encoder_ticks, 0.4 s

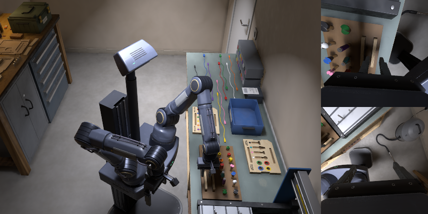R joints -27 -11 -21 97 -24 96 5, 313 -319 357, 0 0 -100, 0 -100 0, 110. L joints -24 35 3 110 -27 47 -12, 395 52 99, -1 0 -100, -85 -52 1, 28. Torso joints 538. Base. Camera 685 -892 1426, -39 64 -66, 85 52 0
1740,1920,1811,3148,1775,3138,2101,110,1778,2451,2082,3300,1746,2586,1913,28,538,0,0,2048

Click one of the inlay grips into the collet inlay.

1740,1920,1811,3148,1775,3138,2101,110,1784,2479,2074,3311,1721,2547,1901,28,538,0,0,2048
